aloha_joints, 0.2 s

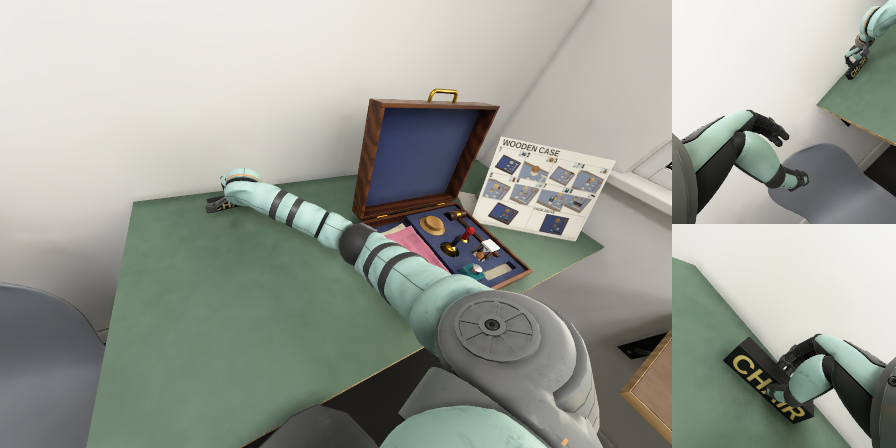R joints 63 33 -32 70 31 -68 67, 748 -207 33, 30 -4 -95, 95 -13 30, 19, tips 13 23 104, 19 54 105, 3 55 105. L joints 40 63 17 131 106 -111 61, 482 284 261, 25 -9 -96, -91 33 -26, 49, tips 12 -8 105, 18 -70 105, 3 -70 105. Torso joints 153. Base. Head -41 35. Camera 189 -57 505, 46 -54 -71, -63 -76 16
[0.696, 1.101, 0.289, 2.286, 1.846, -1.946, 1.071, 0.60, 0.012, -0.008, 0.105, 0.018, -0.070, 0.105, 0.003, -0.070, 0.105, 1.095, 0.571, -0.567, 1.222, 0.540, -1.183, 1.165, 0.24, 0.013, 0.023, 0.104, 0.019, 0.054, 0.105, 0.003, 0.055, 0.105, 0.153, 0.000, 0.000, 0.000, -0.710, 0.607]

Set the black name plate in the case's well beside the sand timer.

[0.695, 1.102, 0.290, 2.287, 1.846, -1.946, 1.071, 0.60, 0.013, -0.008, 0.105, 0.018, -0.070, 0.105, 0.003, -0.070, 0.105, 1.105, 0.586, -0.542, 1.268, 0.582, -1.246, 1.161, 0.06, 0.015, 0.046, 0.095, 0.017, 0.038, 0.099, 0.003, 0.046, 0.101, 0.153, 0.000, 0.000, 0.000, -0.709, 0.607]
